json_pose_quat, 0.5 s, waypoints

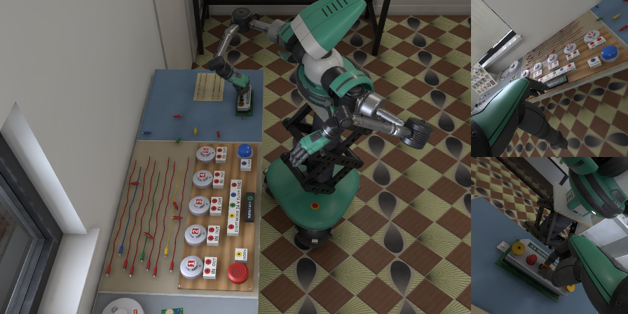R 328 -228 72, -4 0 -100, -90 43 3, 0, tips 16 37 125, 16 56 126, 6 44 66, -10 42 58, -22 40 53. L 359 375 245, 0 0 -100, -97 26 0, 96, tips 15 12 123, 21 -106 124, 4 -106 125, -13 -107 122, -28 -104 102. Base. Camera 1049 1259 1563, -26 -59 -77, -89 45 -4
{"right": {"position": [0.328, -0.228, 0.072], "rotation": [0.018, 0.532, -0.847, -0.009], "gripper": 0.000, "thumb": [0.016, 0.037, 0.125], "index": [0.016, 0.056, 0.126], "middle": [0.006, 0.044, 0.066], "ring": [-0.010, 0.042, 0.058], "little": [-0.022, 0.040, 0.053]}, "left": {"position": [0.359, 0.375, 0.245], "rotation": [0.001, -0.610, 0.793, 0.000], "gripper": 0.096, "thumb": [0.015, 0.012, 0.123], "index": [0.021, -0.106, 0.124], "middle": [0.004, -0.106, 0.125], "ring": [-0.013, -0.107, 0.122], "little": [-0.028, -0.104, 0.102]}, "base": [0.000, 0.000, 0.000]}

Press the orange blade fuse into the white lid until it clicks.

{"right": {"gripper": 0.005, "thumb": [0.016, 0.031, 0.125], "index": [0.015, 0.062, 0.126], "middle": [0.006, 0.042, 0.071], "ring": [-0.010, 0.042, 0.060], "little": [-0.021, 0.038, 0.056]}}
